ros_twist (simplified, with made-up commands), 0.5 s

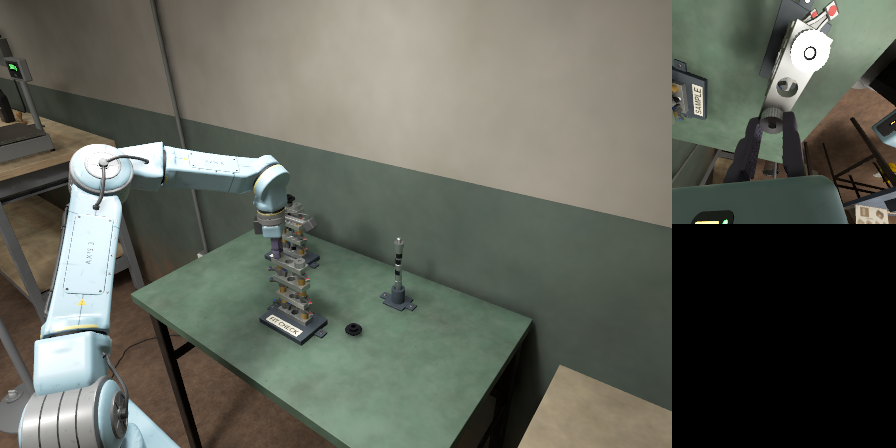R 583 127 205, 1 1 -100, -80 -59 -1, 24. Base. Camera -26 -592 767, 67 58 -47, 63 -77 -5

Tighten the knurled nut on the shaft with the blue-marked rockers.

twist: {linear: {x: -0.002, y: 0.022, z: -0.001}, angular: {x: 0.02, y: 0.02, z: -1.84}}
gripper: {position: 0.000}
cmd_vel: {linear: {x: 0.000, y: 0.000}, angular: {z: 0.000}}
